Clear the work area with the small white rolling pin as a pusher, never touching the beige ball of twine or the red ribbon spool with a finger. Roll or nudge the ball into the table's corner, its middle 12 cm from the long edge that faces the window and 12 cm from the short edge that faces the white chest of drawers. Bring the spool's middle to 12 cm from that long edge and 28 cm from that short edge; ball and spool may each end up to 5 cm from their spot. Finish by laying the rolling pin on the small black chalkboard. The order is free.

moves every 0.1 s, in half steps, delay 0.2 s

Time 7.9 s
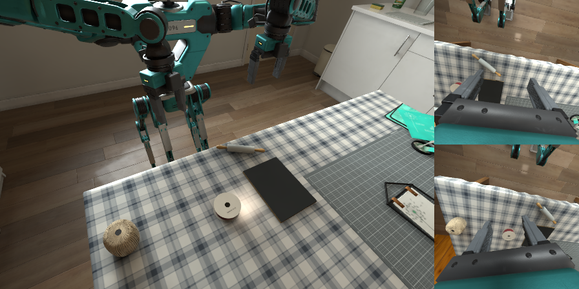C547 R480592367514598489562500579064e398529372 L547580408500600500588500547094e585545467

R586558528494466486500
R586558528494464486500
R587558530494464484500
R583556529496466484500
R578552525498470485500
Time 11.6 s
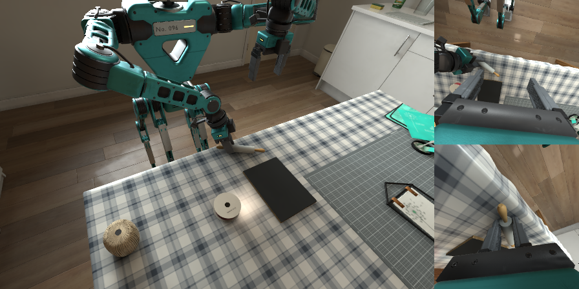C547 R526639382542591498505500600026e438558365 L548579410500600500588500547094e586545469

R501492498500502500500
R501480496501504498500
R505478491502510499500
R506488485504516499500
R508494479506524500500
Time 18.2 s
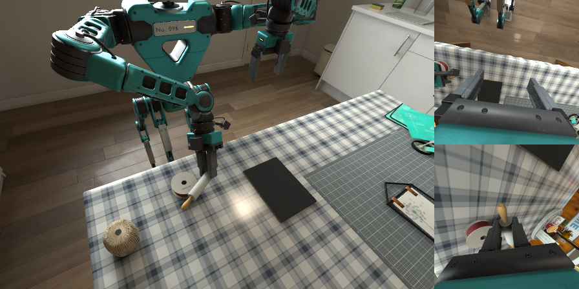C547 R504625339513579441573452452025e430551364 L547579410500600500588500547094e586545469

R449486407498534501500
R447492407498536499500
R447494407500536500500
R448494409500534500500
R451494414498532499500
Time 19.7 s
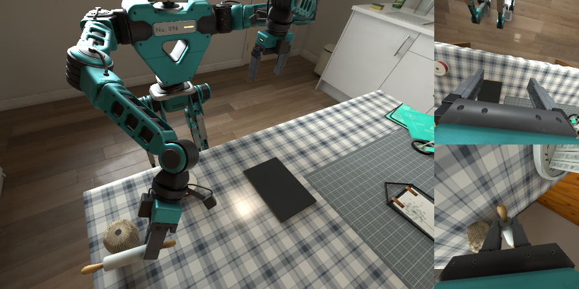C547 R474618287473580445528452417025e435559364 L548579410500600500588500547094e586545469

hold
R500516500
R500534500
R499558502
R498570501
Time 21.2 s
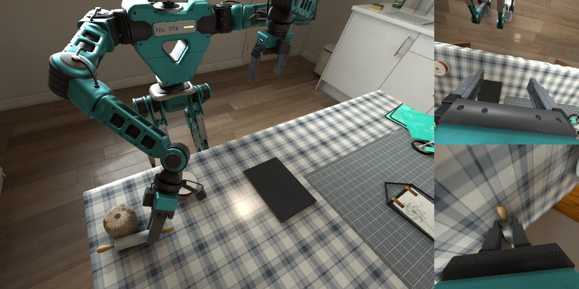C547 R469637303473579445527452417025e425563362 L548579410500600500588500547094e586545469

R490502530
R495500517
R498498508
hold
hold
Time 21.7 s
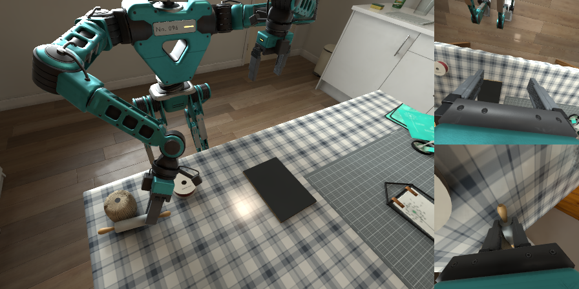C547 R466637312473580446527452416025e419559362 L548579410500600500588500547094e586545469

R502486492
R508474488500498500500
R521470493502492501500
R530476504503484503500
R543478516505476504500
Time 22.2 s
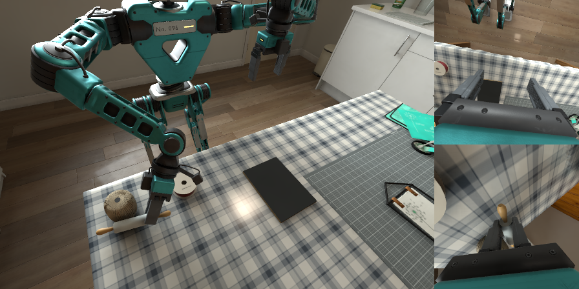C547 R467633311474580446528452417025e419558362 L548579410500600500588500547094e586545469

R555480525507470504500
R560484529509468505500
R560488529509466505500
R560492529509464505500
R560496531509466506500
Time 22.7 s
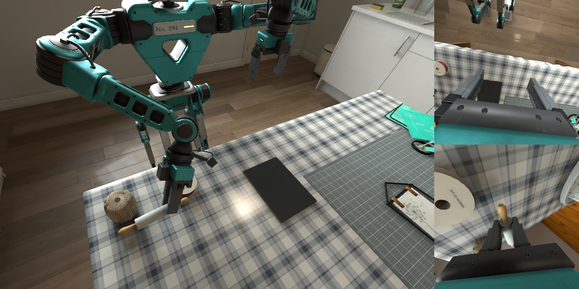C547 R481628316485583446551459424025e423554363 L548579410500600500588500547094e586545469

R562500531506466508500
R560502531506466508500
R560502529507466506500
R560500529507464506500
R560502531504464507500
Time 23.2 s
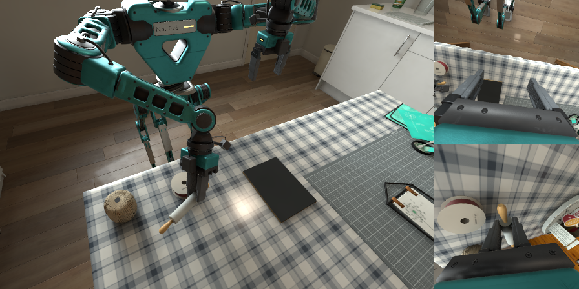C547 R498627325497586449576468443025e431554364 L548579410500600500588500547094e586545469

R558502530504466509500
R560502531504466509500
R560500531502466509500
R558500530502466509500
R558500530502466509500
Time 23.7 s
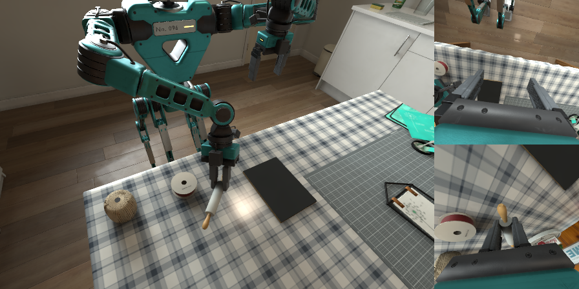C547 R515628333507588453593477471025e441555367 L548579410500600500588500547094e586545469

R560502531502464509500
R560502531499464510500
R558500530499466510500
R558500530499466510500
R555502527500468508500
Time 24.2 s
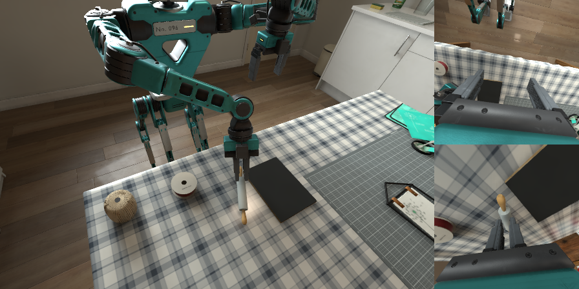C547 R532628342513590458599487504011e453558372 L548579410500600500588500547094e586545469

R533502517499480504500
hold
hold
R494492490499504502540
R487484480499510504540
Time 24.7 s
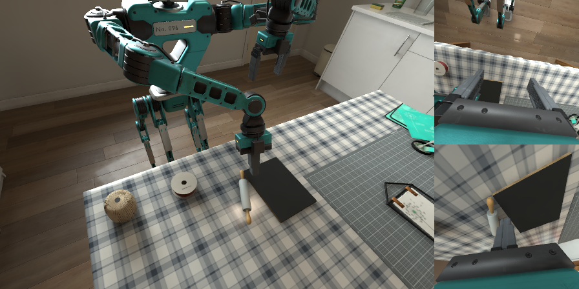C547 R541628346516590460597492522000e461560377 L547579410500600500588500547094e586545469

R480478468498516506540
R473476455500520508540
R476480460500518508540
R481484470498514506540
R489490480499510504533
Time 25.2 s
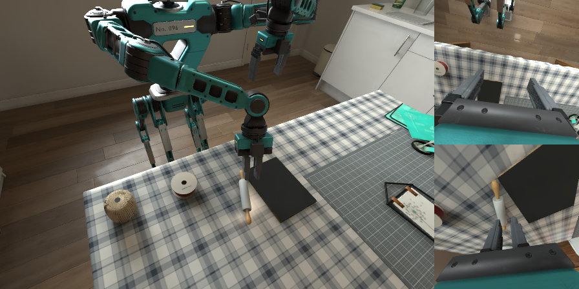C547 R536623338506591458600497509026e462559378 L548579410500600500588500547094e586545469

R492494490499506502500
R497498497
hold
R499500498
hold
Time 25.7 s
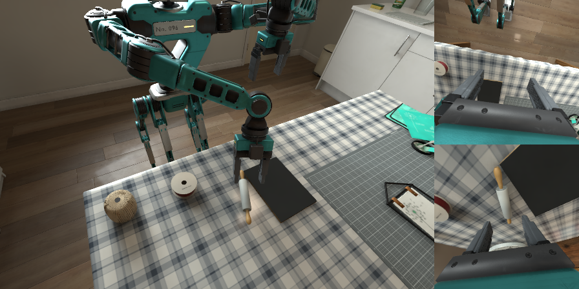C547 R533621335502590457600500503064e463558379 L547579410500600500588500547094e586545469

hold
hold
R501516496
R500532492
R501552488
R500562485
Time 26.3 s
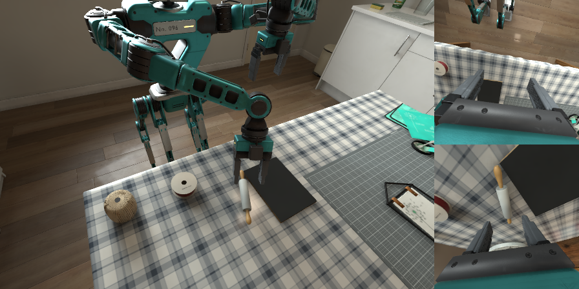C547 R533622334502590457600500503064e463559379 L547579410500600500588500547094e586545469

R501558490
R502546494
R501530498
R500516500
R500506500
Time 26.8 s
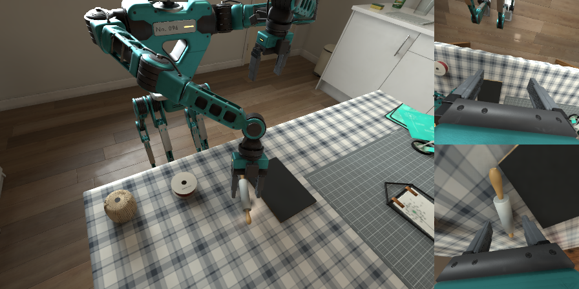C547 R533637331501590457600500503064e466569382 L548579410500600500588500547094e586545469

hold
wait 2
R500500500500500500460
R500500500500500500460
R500500500500500500460
R500500500500500500460
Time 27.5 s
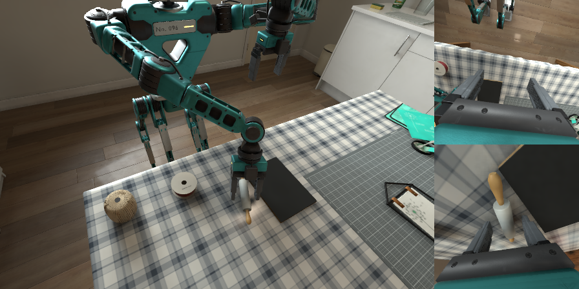C547 R533639331502590457600500503064e467571383 L548579410500600500588500547094e586545469

R500500500500500500460
R500500500500500500460
R500500500500500500467
hold
hold
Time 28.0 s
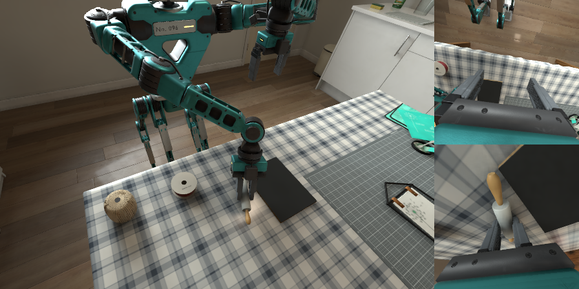C547 R533639331502590457600500503026e467571383 L548579410500600500588500547094e586545469

hold
R502494501
R502482501500498500500
R507476504500492500500
R512482508500484500500
R522488512500476500500
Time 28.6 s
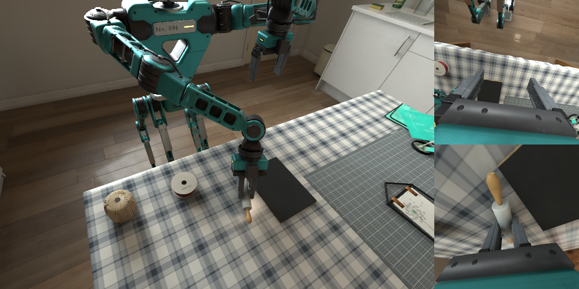C547 R534637331502590457600500505025e466570382 L548579410500600500588500547094e586545469

R527490514500470500500
R529490516500466500500
R530490519500466500500
R530490519500466500500
R530490519500464500500
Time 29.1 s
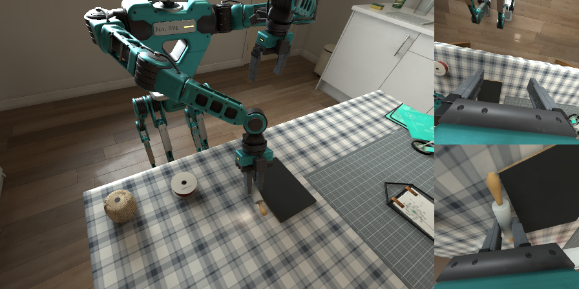C547 R540633335513590459595500531025e465567381 L548579410500600500588500547094e586545469

R531492517500464500500
R530492519500466500500
R530492521500466500500
R530490519500464500500
R528490518500466500500
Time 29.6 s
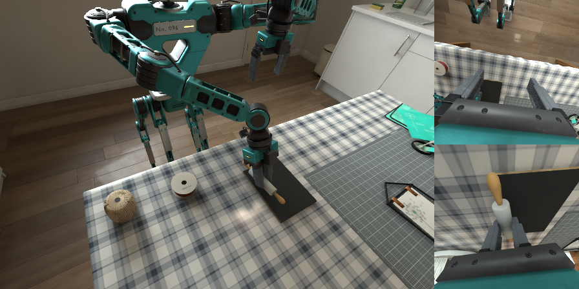C547 R549631340526590466579500561025e466567381 L548579410500600500588500547094e586545469

R526492518501468498500
R521498514500472500500
R517508513500480500500
R512520509500488500500
R505532504500492500500
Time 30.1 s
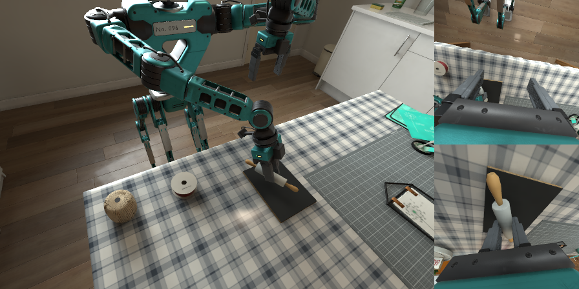C547 R556629345535590475558500581025e468568383 L547579410500600500588500547094e586545469

R502534501
R502524501
R500512500
hold
hold
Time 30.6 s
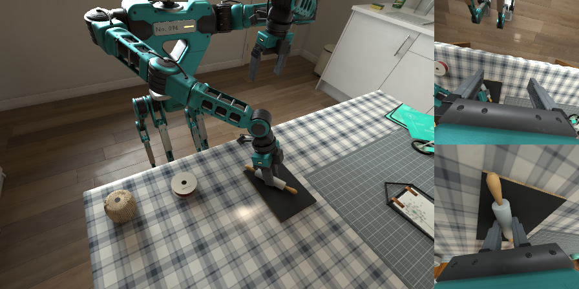C547 R557637346536590477554500584025e471573387 L548579410500600500588500547094e586545469

hold
R500500500500500500540
hold
hold
R500500500
hold
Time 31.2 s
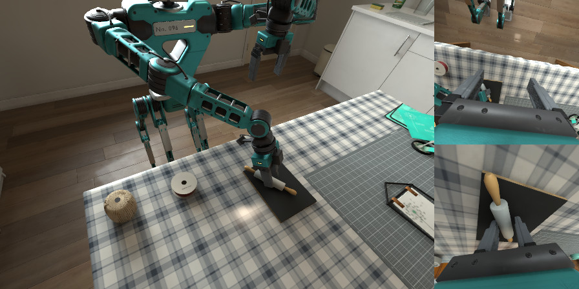C547 R557637346536590477554500584040e471573387 L548579410500600500588500547094e586545469

hold
hold
hold
R500492500
R500480500
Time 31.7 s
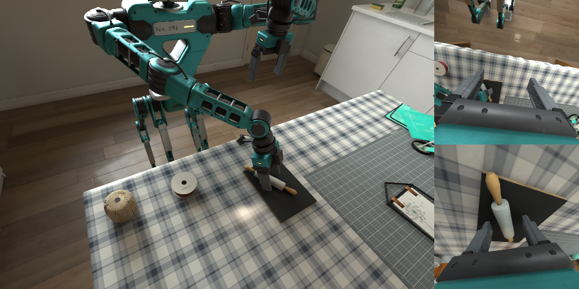C547 R557637346536590477554500584065e471573387 L548579410500600500588500547094e586545469

R496462501
R490446506
R477434515
R462432525
R453438529
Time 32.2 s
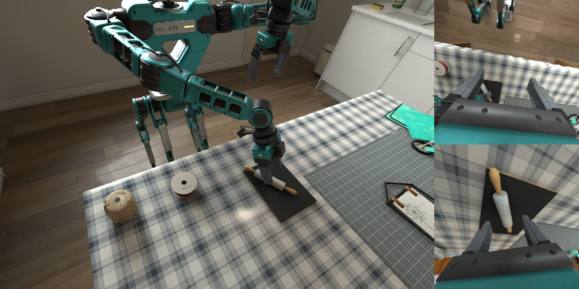C547 R555627347536590477554500584065e467568383 L548579410500600500588500547094e586545469

R455446527
R465458523
R474468518
R482478512
R488488507
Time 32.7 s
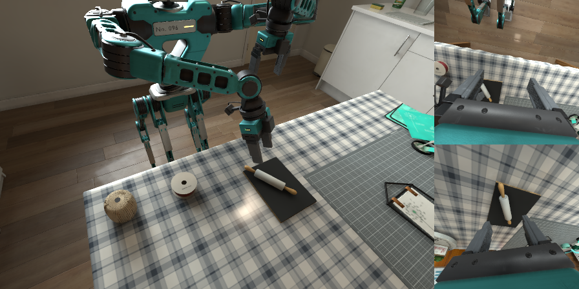C547 R545612354536590476554500584065e452554372 L547579410500600500588500547094e586545469

R495494505
hold
hold
hold
hold
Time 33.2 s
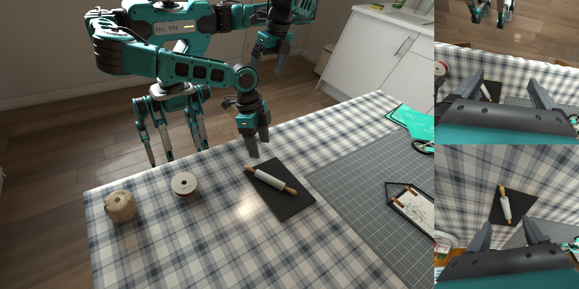C547 R542609355536590477554500584065e449551371 L548579410500600500588500547094e586545469

hold
hold
hold
hold
hold
